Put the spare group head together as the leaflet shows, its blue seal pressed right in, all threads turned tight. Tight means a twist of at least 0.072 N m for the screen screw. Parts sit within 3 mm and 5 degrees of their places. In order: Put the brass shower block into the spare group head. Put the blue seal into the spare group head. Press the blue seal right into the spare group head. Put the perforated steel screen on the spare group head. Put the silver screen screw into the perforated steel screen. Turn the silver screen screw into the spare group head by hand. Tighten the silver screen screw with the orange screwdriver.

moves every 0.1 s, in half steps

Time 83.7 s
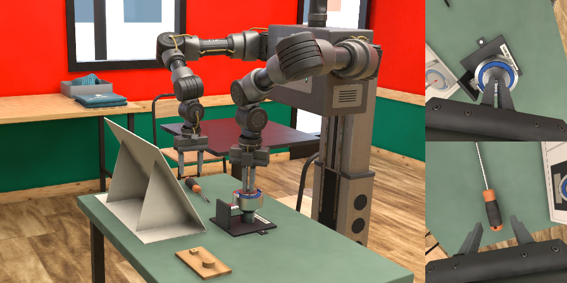C514 R484645708500600500408500461056e462543754 L529633632500600500594500465007e553531587

L499500503500588500500e497492503
L499500503500548500500
hold
hold
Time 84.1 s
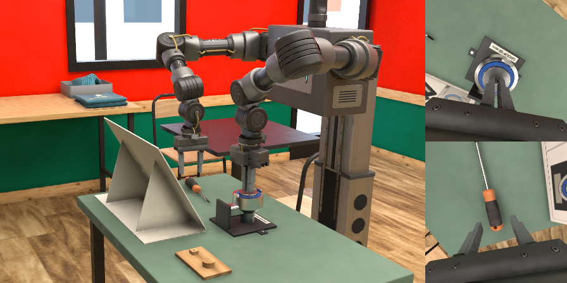C514 R484645708500600500408500461056e462543754 L529633632500600500573500431007e552530588

hold
L501500502500500500514
L501500502500500500511
hold
hold
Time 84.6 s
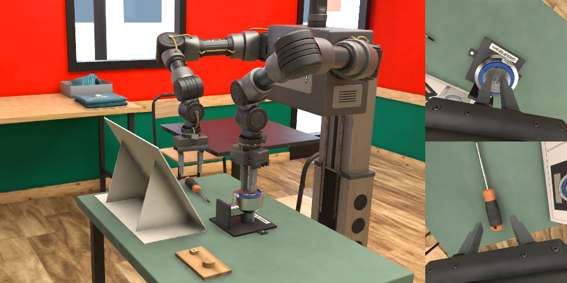C514 R484645708500600500408500461056e462543754 L529633632500600500572500431018e552530588

L499500498500482500500
L499500498500448500500
L500500500500412500500
L501500502500386500500e501504497
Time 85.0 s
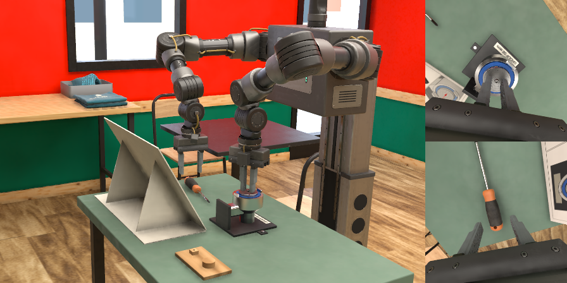C514 R484645708500600500408500461056e462543754 L529633632500600500590500456018e553531587

L501500502500374500500
L500500500500368500500
L500500500500368500500
L500500500501366502500e505508496
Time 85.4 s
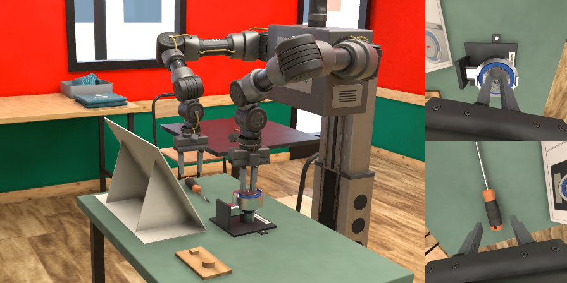C514 R484645708500600500408500461056e463543754 L528633632500600500592500540018e553532587

L500500500500366500500
L500500500500366500500
L500500500500368500500e503506497
L500500500500368500500
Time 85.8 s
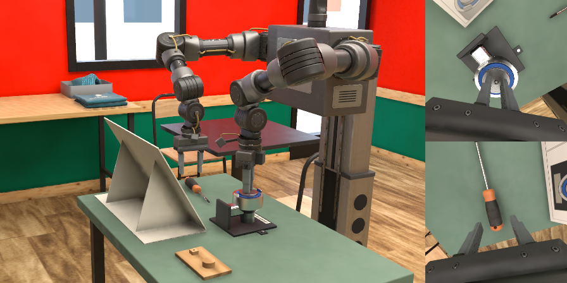C514 R484645708500600500408500461056e462543754 L528634632500600500525500597018e554534586

L500500500500368500500
L500500500500368500500
L500500500498368501500e501506497
L500500500500368500500
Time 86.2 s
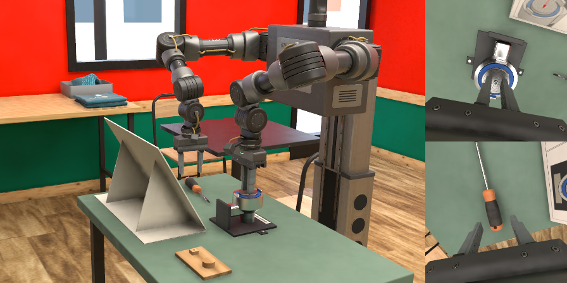C514 R484645708500600500408500461056e462543754 L528634632500600500440500580018e555536585

L501498502500366500500
L503500501500366500500e502508499
L502500499500366500500
L500500500500368500500
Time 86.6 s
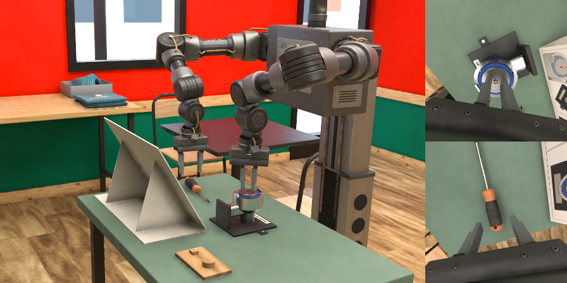C514 R484645708500600500408500461056e462543754 L529634632499600500400499503018e555537585

Re500500500 L500500500500368500500e500506500
L500500500500368500500
L500500500500368500500
L500500500502366499500
